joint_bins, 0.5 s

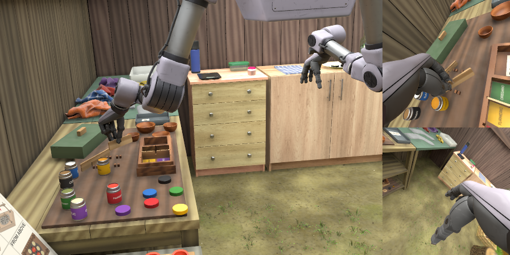R joints -9 16 120 12 -74 9, 430 -330 245, 0 0 -100, 100 0 0, 96, tips 15 -12 123, 26 105 124, 5 106 125, -16 106 122, -40 102 103. L joints -6 23 88 -1 -55 45, 423 473 115, -4 -3 -100, -80 -60 5, 0, tips 14 -42 124, 21 -54 126, 5 -54 125, -12 -42 56, -27 -39 52. Torso joints 661. Base. Camera -983 544 600, 92 -23 -31, -26 -96 -5

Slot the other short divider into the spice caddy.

128 128 128 128 128 128 255 128 128 128 128 128 128 128 128 128 128 128 128 128 128 128 109 131 156 171 131 55 0 128 128 128 128 128 128 128 128 128 128 128 128 128 127 127 128 128 128 128
